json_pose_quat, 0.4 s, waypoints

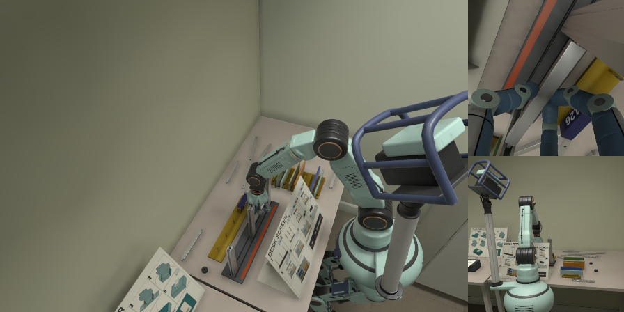R 418 -15 109, 0 0 -100, 98 -18 0, 11, tips 0 -17 146, 6 9 143, -6 9 143. Base. Camera 229 728 1266, 24 -65 -72, -96 -27 -8
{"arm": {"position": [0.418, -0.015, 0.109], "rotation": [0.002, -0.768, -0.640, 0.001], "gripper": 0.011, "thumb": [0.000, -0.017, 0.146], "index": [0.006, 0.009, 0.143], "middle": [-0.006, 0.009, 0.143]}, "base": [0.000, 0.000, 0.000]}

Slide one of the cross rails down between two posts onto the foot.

{"arm": {"position": [0.419, -0.015, 0.040], "rotation": [0.002, -0.768, -0.641, -0.001], "gripper": 0.000, "thumb": [0.000, -0.001, 0.138], "index": [-0.003, -0.002, 0.136], "middle": [0.003, -0.002, 0.135]}}
